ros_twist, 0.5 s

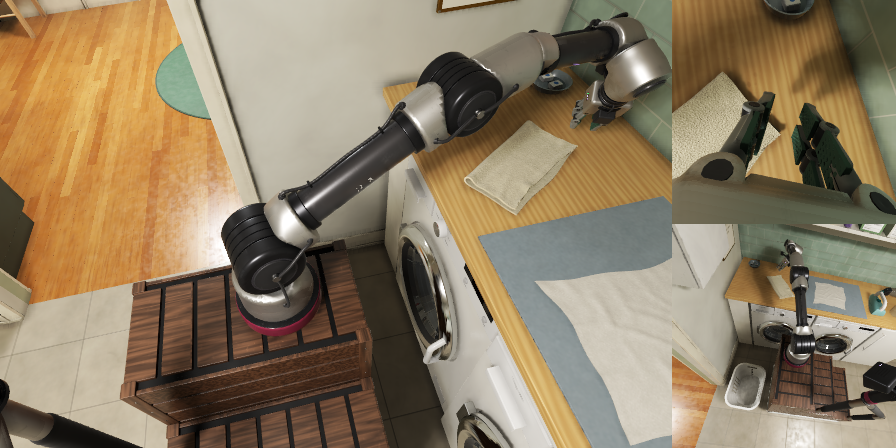R 497 -898 985, 48 -27 -84, -48 -88 1, 34. Camera -171 -160 1639, 61 -8 -79, -21 -98 -6

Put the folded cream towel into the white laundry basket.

twist: {linear: {x: -0.037, y: 0.083, z: -0.006}, angular: {x: -0.01, y: 0.20, z: 0.35}}
gripper: {position: 0.034}
